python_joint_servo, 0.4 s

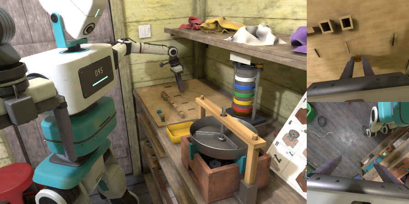R joints 42 112 -9 125 -55 108 -129, 240 -399 1137, 0 0 -100, 34 94 0, 128. L joints 86 105 -99 74 94 -66 0, 275 745 887, 18 11 -98, -52 85 0, 29. Torso joints 375. Base. Camera 557 -632 1403, -30 87 -40, 95 30 -7
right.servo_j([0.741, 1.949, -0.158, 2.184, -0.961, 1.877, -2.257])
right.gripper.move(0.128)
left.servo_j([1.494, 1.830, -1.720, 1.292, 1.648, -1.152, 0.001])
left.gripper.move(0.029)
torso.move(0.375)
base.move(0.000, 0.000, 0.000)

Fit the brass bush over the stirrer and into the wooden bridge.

left.servo_j([1.529, 1.887, -1.641, 1.561, 1.549, -1.253, 0.170])
left.gripper.move(0.020)
